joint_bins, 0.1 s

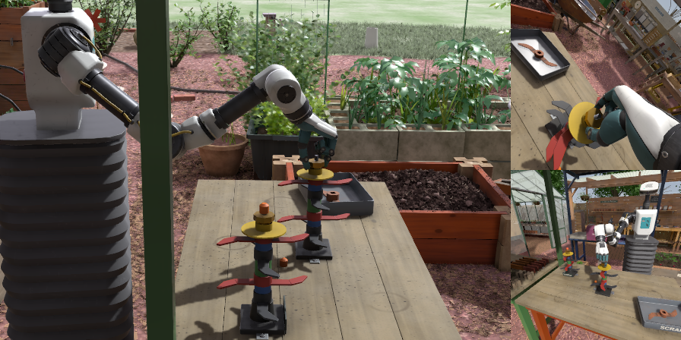R joints 45 23 80 32 -91 -17, 609 -361 233, -1 0 -100, 96 29 0, 20, tips 14 22 124, 16 71 125, 7 44 69, -10 40 62, -21 40 55. Torso joints 448. Base. Camera 193 -2081 788, 15 94 -31, 99 -15 1

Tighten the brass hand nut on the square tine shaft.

126 117 130 93 128 161 16 128 128 128 128 128 128 128 128 127 128 128 126 128 128 127 128 128 128 128
